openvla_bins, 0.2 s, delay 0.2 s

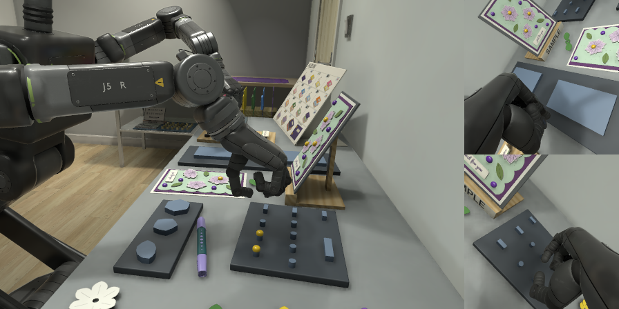R 44 76 562, -3 95 33, 100 0 8, 7, tips 18 31 106, 18 62 108, 6 44 74, -10 40 66, -22 40 59. L -22 -110 979, -3 95 32, -74 -23 63, 0, tips 21 -44 80, 18 -46 124, 7 -44 75, -10 -40 66, -22 -39 60. Base. Camera 325, 3 -95 -32

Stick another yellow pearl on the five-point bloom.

129 130 124 129 129 128 18 128 128 128 128 128 128 128 128 128 128 128 128 128 128 128 128 128 128 128 128 128 0 128 128 128 128 128 128 128 128 128 128 128 128 128 128 128 128 128 128
